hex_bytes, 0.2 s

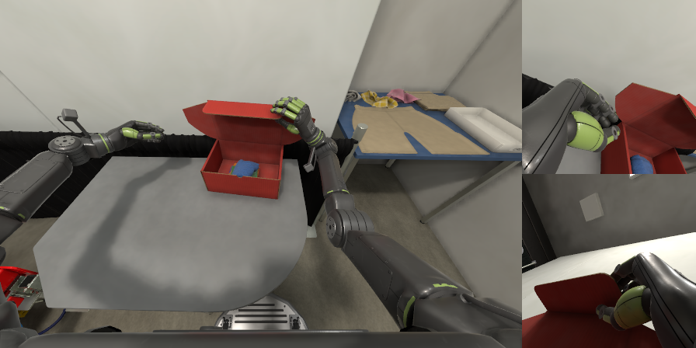R 45 282 512, -89 -14 44, -5 -92 -40, 17, tips 15 30 125, 21 62 124, 4 63 126, -13 64 122, -28 66 109. L -348 350 502, 95 27 18, 19 -1 -98, 3, tips 15 -38 124, 21 -57 125, 4 -56 125, -12 -57 121, -28 -59 109. Base. Head 0 48. Camera 1361, 0 74 67, 100 0 0

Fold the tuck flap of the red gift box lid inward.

7C08437F38767FC90FC047FF7DD8007FF83E80380081C80080081E80080081E800800800800800800800F61800800800800800800800800800800800800800800800800800800800800
